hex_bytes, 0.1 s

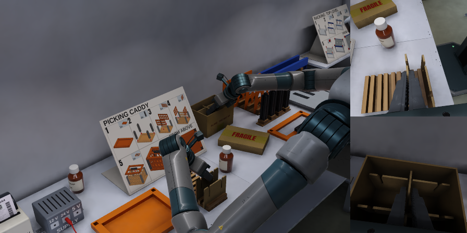R 144 907 1646, -45 77 46, 72 0 69, 13. L 94 889 1131, 47 78 42, 68 -1 -74, 3. Base. Camera 985, -1 49 87, 100 3 0

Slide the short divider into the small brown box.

8228017DA800800800DBF8C77E772D82E850828FFF800800800
